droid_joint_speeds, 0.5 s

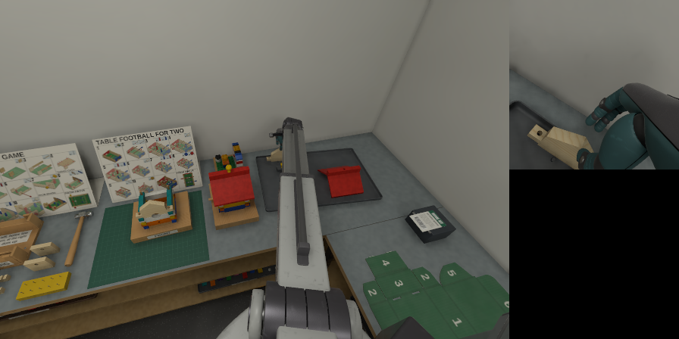R joints 42 81 273 11 -45 -19, 709 -534 108, 0 0 -100, 88 -48 0, 32, tips 15 24 122, 24 71 123, 7 71 123, -8 31 78, -18 33 70. Torso joints 713. Base. Head -36 46. Camera 19 123 912, 56 -40 -72, -58 -81 0

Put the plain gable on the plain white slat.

[0.00, -0.09, 0.012, 0.02, 0.09, -0.03, 0.67, 0.000, 0.003, 0.000, 0.000, 0.000, 0.000, 0.000, -0.002, 0.000, 0.000, 0.000, 0.000, 0.000, 0.000, 0.000, 0.000, 0.000, 0.000, 0.000, 0.00, 0.00]
